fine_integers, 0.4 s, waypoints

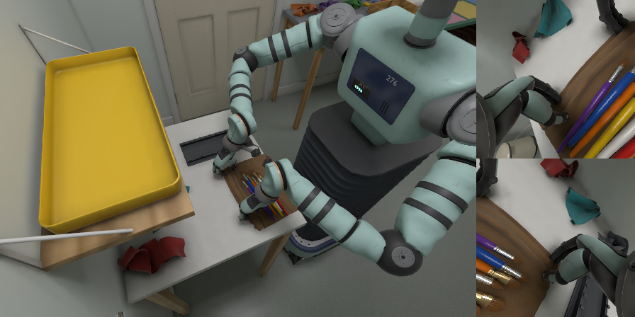R 501 -90 17, -24 0 -97, 97 0 -24, 24, tips 13 21 105, 18 56 105, 3 57 105. L 488 81 16, -24 0 -97, -97 0 24, 23, tips 13 -21 105, 18 -55 105, 4 -57 105. Base. Camera 673 336 709, -26 -53 -80, -91 40 3
50063,-9011,1651,-20886,-20928,2575,2361,1287,2069,10479,1757,5642,10494,347,5738,10482,48756,8136,1608,20975,-20938,-2542,2269,1275,-2109,10457,1777,-5539,10484,363,-5735,10469,0,0,0

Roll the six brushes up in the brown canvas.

51042,-9066,1535,-20882,-20921,2588,2442,1298,2141,10394,1755,5856,10592,346,5747,10480,49983,8007,1486,20968,-20928,-2571,2470,1283,-2080,10437,1777,-5888,10584,364,-5758,10508,3,3,0
